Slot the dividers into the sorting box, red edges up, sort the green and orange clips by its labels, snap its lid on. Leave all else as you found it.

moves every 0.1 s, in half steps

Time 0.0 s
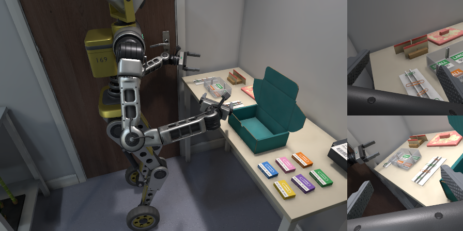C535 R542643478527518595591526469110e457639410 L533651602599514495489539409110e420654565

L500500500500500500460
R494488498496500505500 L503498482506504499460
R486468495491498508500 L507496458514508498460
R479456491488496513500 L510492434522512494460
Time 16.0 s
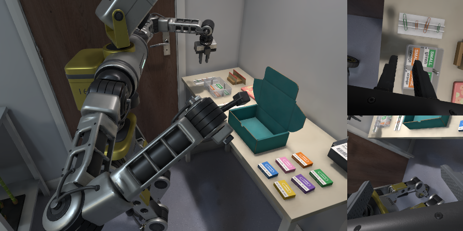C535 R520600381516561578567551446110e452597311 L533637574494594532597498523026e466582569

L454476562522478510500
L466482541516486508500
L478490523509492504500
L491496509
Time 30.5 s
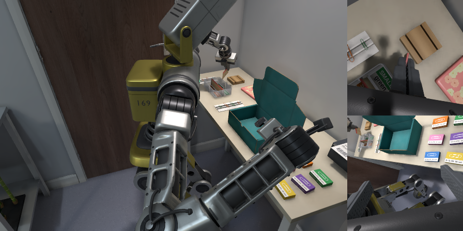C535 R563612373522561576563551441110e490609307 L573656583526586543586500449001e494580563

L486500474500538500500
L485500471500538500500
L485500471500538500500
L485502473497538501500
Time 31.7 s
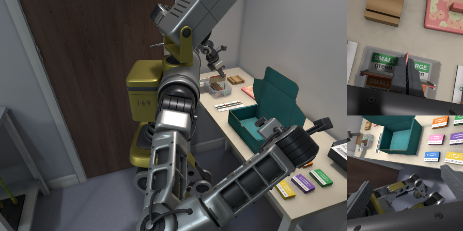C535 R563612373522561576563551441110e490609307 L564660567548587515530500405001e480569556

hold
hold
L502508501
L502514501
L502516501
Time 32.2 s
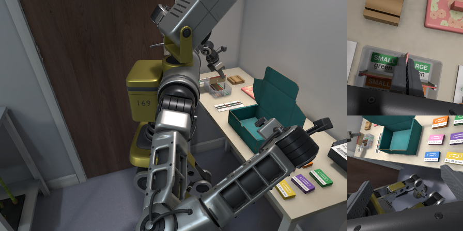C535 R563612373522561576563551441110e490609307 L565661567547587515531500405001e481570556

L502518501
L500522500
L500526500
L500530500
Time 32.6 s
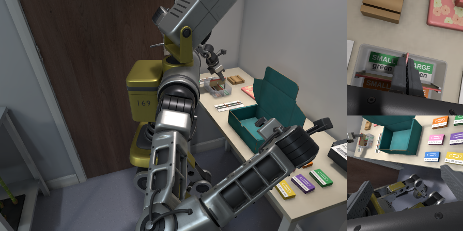C535 R563612372522561576563551441110e490609307 L565666567548587515530500405001e482573558

L500534500
L499534502
L500530500
L500516500
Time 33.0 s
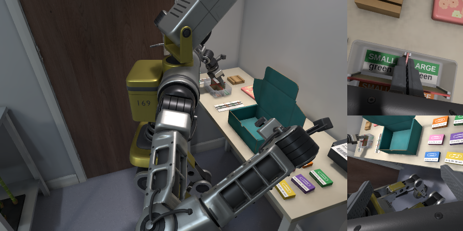C535 R563612373522561576563551441110e490609307 L565673567548587515531500405001e484578560

hold
hold
hold
hold
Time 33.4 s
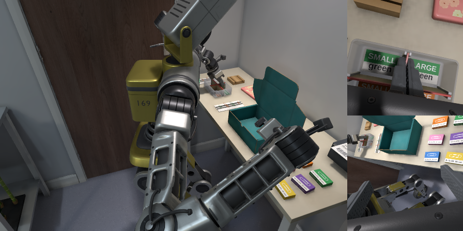C535 R563612372522561576563551441110e490609307 L565673567548586516531500405001e484578560

hold
L500504500500500500515
hold
hold
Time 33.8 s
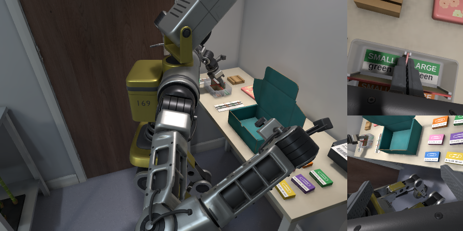C535 R563612372522561576563551441110e490609307 L565673567548586516531500405001e484578560

hold
hold
hold
L500502500
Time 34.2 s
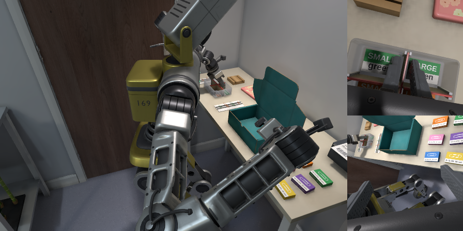C535 R563612373522561576563551441110e490609307 L565674567548587516531500405016e485578560

hold
L500496500
L500480500
L500462500
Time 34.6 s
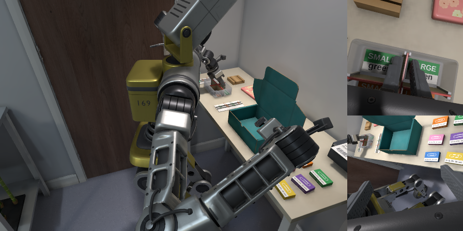C535 R563612373522561576563551441110e490609307 L565672567548586516530500405016e484577559

L500450500
L500448500
L500454500
L500464500
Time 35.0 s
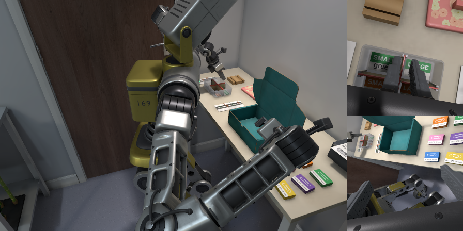C535 R563612373522561576563551441110e490609307 L565661567548586516531500405016e481570556

L500480500
hold
hold
hold
B497500504
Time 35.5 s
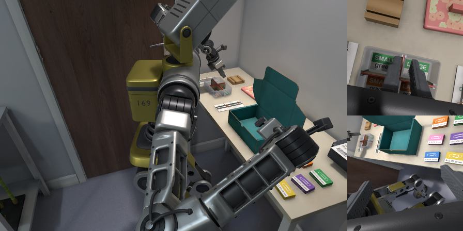C535 R563612373522561576563551441110e490609307 L565659567548586516531500405016e481568555

B488500516
B477499533
R497498503 L495498502 B467499549
L495498502 B460498560
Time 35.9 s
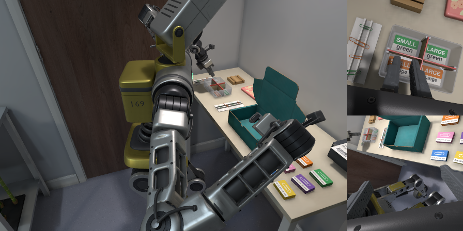C535 R560612380515561578568551447110e493608308 L544659574546587520539500408016e461568555

B457497565
B457497565
B461498559
B468499548
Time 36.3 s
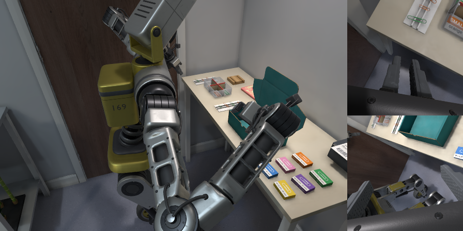C535 R550612395499561579577551461110e499608311 L497659582542586528556500417016e420568547

B477499534
B489499517
L504500501
R504502498 L507500501
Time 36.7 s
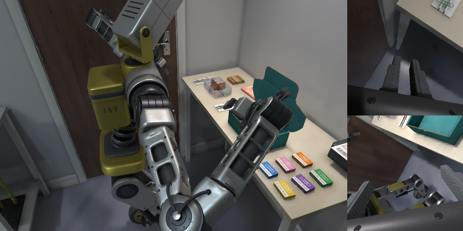C535 R547612399494561579579551466110e501608313 L482659583540586531561500421016e407568543

hold
L498500499
hold
R500500500
hold
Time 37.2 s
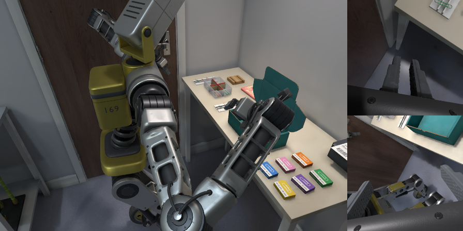C535 R547612399495561579579551466110e501609313 L483659583540586531561500421016e408568543

hold
hold
L530498508503506497540
L564498515504514493540
L587498522503520490523
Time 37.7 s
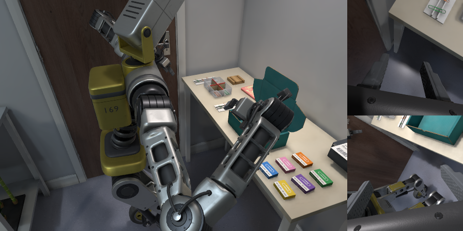C535 R547612399495561579579551466110e501609313 L489659584543585530557500418056e410571546

L598496523505522488500
L605494524506522490500
L605494524506524490500
L604494523508524488500
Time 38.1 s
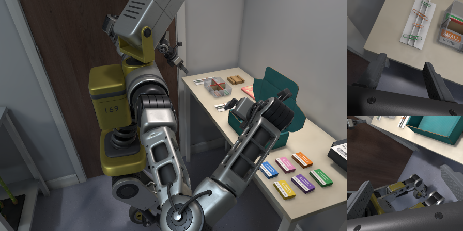C535 R547612399495561579579551466110e501609313 L512658589555580524542499409060e422579556

L600494522506522487500
L582496520503518490500
L561496515504514493500
L530496508
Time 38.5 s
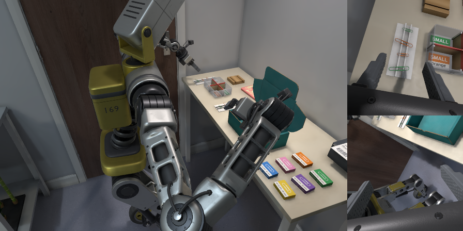C535 R547612399495561579579551466110e501609313 L530657594564575519529499404060e432587562

L509498502
hold
hold
L496532502500488503500
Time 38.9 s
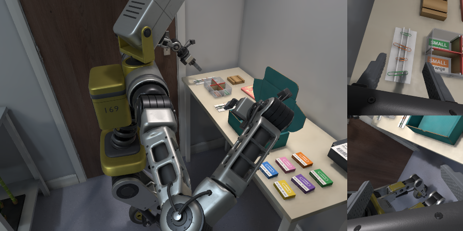C535 R547612399495561579579551466110e501609313 L531657594564574519528500404060e433588562

L493564502498476506500
L493580499496470507500
L493578502496468507500
L499564504498478506500
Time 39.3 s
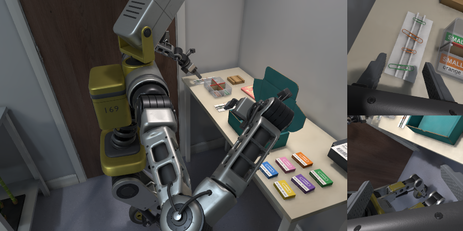C535 R547612399495561579579551466110e501609313 L530672594555578529547500412060e438593564

L505544507
L505522504
hold
L500500500
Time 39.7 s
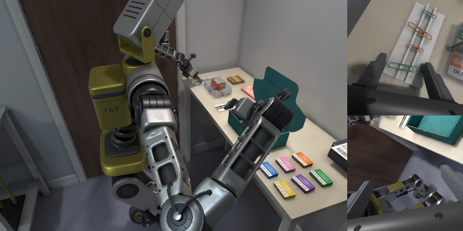C535 R547612399495561579579551466110e501609313 L530678595553579531550500413060e442596564

L500500500500498500486
hold
L500500500500500500500
hold
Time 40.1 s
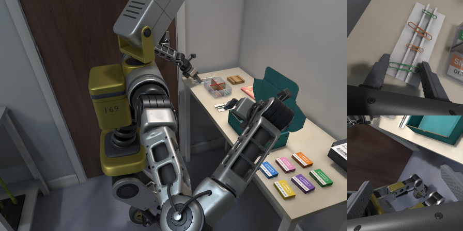C535 R547612399495561579579551466110e501609313 L530678595553579531550500414049e442596564

L500496500
L500472500
L504446498
L515432486499502502500
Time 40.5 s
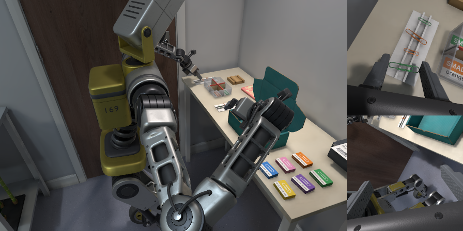C535 R547612399495561579579551466110e501609313 L531670594553579531551500414049e440594564

L530436471498506506500
L547460451496510507500
L563486435495512509500
L570500431495512512500
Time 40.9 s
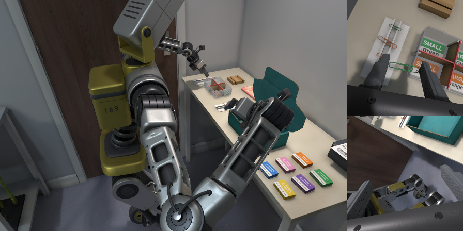C535 R547612399495561579579551466110e501609313 L542663583550583525544500410049e444596565

L570502431495510512500
L570500431495510512500e574530500
L568500429497512510500e578526495
L568500429497512510500e579522491
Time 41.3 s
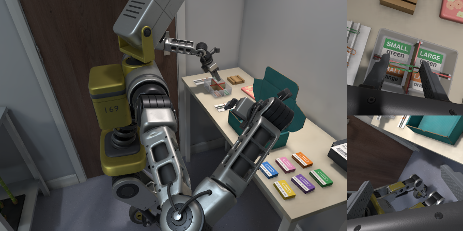C535 R547612399495561579579551466110e501609313 L557663568544588518536501407049e460603565

L564502434494512510500
L553506448495510509500
L534510463498506506500
L516508482
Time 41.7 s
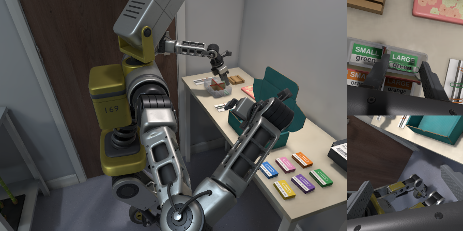C535 R547612399495561579579551466110e501609313 L567665557540591513530500405049e474607562

hold
hold
L499520502
L499538504
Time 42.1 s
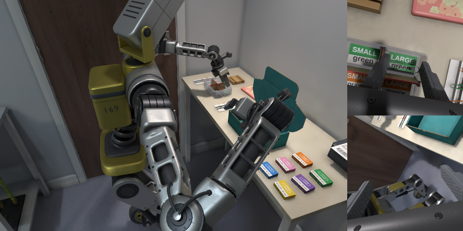C535 R547612399495561579579551466110e501609313 L567668557540591513530500405049e474608561

L499544504
L499538502500500500510
L498524499500500500503
L498508499
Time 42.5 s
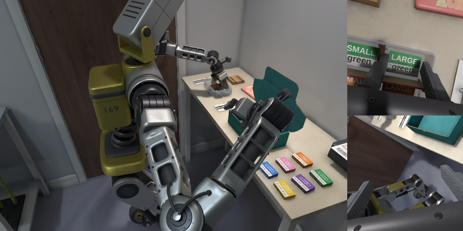C535 R547612399495561579579551466110e501609313 L567674558540591513530500405052e475610561

L500472500
L498434506500498497500
L473444532502498494500
L445472561503496490495
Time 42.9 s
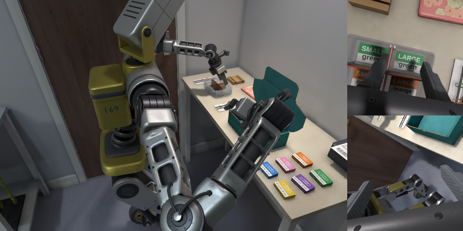C535 R547612399494561579579551466110e501609313 L563664562543589515532500405047e471607562

L434490575503494487500
L434494575505494488500
L435498576505494488500
L435502576505494488500
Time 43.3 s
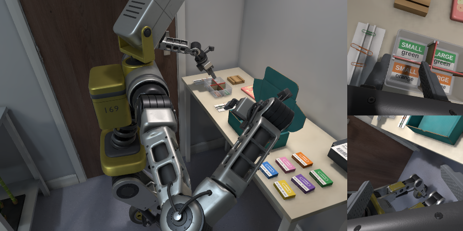C535 R547612399494561579579551466110e501609313 L548663579550584520536500407047e453601565

L434508575505496488500
L437510570505496488500
L448510558503496490500
L461508543504496493500
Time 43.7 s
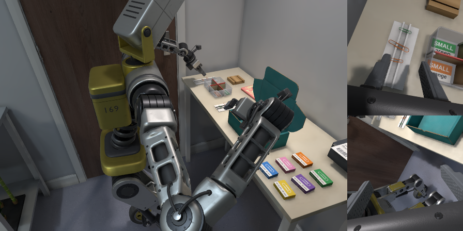C535 R547612399495561579579551466110e501609313 L536665593556579524539500408047e441594564

L481504523
L494502508
hold
hold
L509520502498500499494
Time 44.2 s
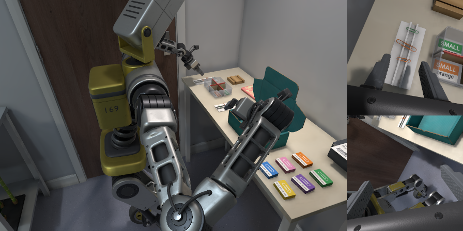C535 R547612399495561579579551466110e501609313 L534665595557579525539501408047e439593564

L516540506498502499500
L520548507
L519544506500502500500
L515538505
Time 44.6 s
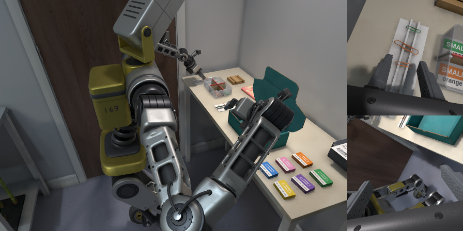C535 R547612399495561579579551466110e501609313 L538675596557579523538500408041e445598565

L509526505
L505514504
hold
hold
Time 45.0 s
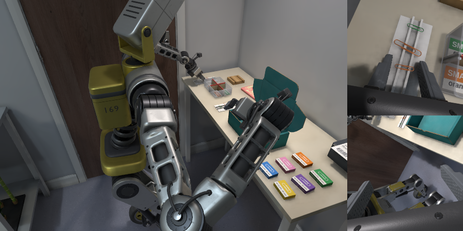C535 R547612399495561579579551466110e501609313 L540678597557579523538500407041e448601565

L500498500500500500486
hold
hold
L500500500
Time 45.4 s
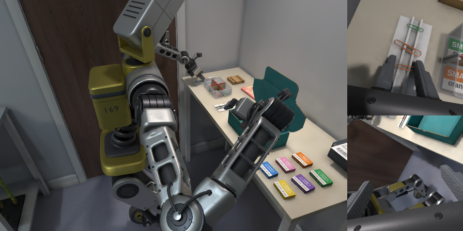C535 R547612399495561579579551466110e501609313 L540678597557579523538500407030e448601565

L500496500
L500468500500500500496
L502438494499500502500
L512430471498502506500
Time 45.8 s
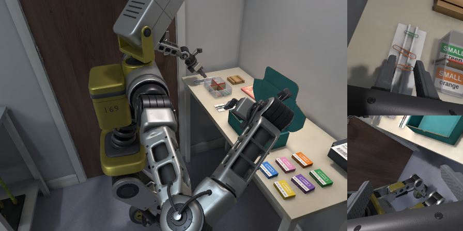C535 R547612399495561579579551466110e501609313 L540669596557579523538500407030e445598565

L524442444495506512500
L533466421494508516500
L540490408494510519500
L533506421494508516500
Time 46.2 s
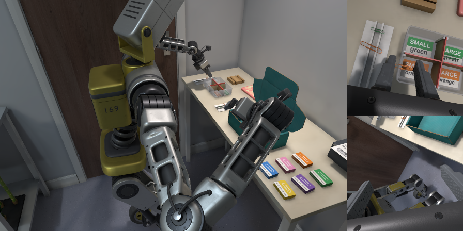C535 R547612399495561579579551466110e501609313 L547663578548586516532500405030e449599565

L524512444495504512500e534514500
L512508471498502506500e523500501
Le507496501
hold
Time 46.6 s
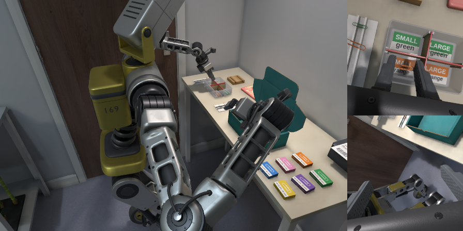C535 R547612399494561579579551466110e501609313 L549665573545588514531500405030e455601565

hold
L502518501
L503536500
L503544500
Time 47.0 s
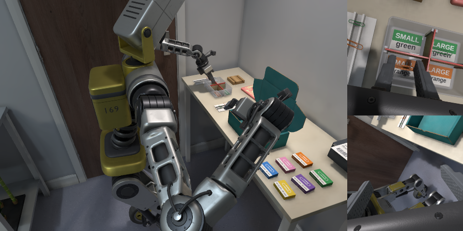C535 R547612399495561579579551466110e501609313 L550670573544588514531500405030e455602565

L500542500
L500540500
L500536500500500500510
L500522500500500500505
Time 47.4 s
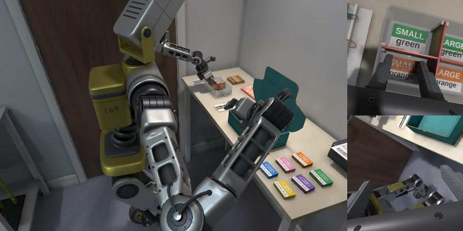C535 R547612399495561579579551466110e501609313 L550678573544588514531500405038e457605565

hold
hold
L500496500
L500480500
